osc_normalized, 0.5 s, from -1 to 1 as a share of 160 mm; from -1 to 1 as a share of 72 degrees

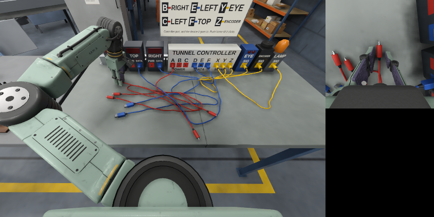R 750 229 21, 5 13 -99, 94 -34 0, 28. Base. Head 0 52. Camera 231 0 428, 62 0 -78, 0 -100 0

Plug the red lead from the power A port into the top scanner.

[0.000, 0.000, 0.000, 0.000, -0.004, -0.004, 1.00, 0.000, 0.000, 0.000, 0.000, 0.000]
